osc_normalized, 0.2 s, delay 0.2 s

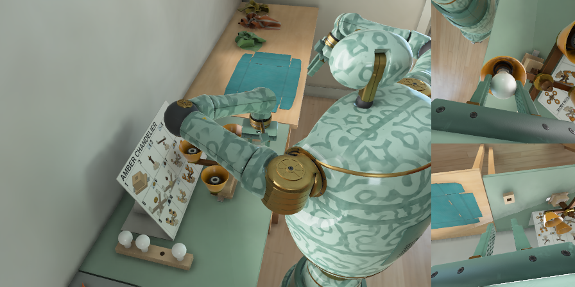R 478 -367 326, 35 33 -88, -68 73 0, 31. L 363 15 209, 0 0 -100, 75 66 1, 43. Base. Camera -279 684 1047, 60 -46 -66, -63 -78 -3

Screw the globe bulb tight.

[0.000, 0.000, 0.000, 0.000, 0.000, 0.000, 0.44, 0.000, 0.004, 0.000, 0.001, 0.000, -0.479, 0.40, 0.000, 0.000, 0.000]
